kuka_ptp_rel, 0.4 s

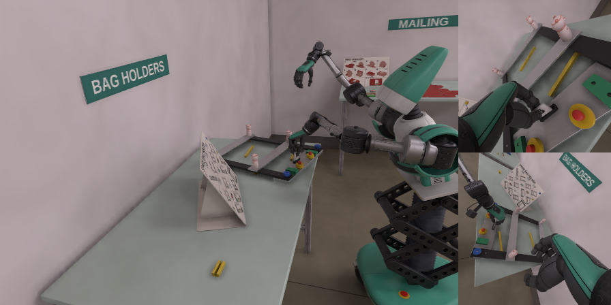R joints 127 66 -50 56 90 -116 -36, 475 -522 355, 0 1 -100, 83 56 1, 45, tips 15 17 124, 21 76 125, 4 76 125, -13 77 122, -28 79 109. L joints 114 -10 -94 71 64 -70 50, 555 -217 67, 11 15 -98, -83 56 -1, 0, tips 16 -39 125, 24 -54 125, 8 -53 126, -10 -43 56, -22 -42 51. Torso joints 133. Base. Camera 711 1360 753, 11 -91 -39, -99 -9 -8

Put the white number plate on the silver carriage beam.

L: PTP_REL {A1 -0.27, A2 0.23, A3 -0.04, A4 0.47, A5 -0.38, A6 0.37, A7 0.59}
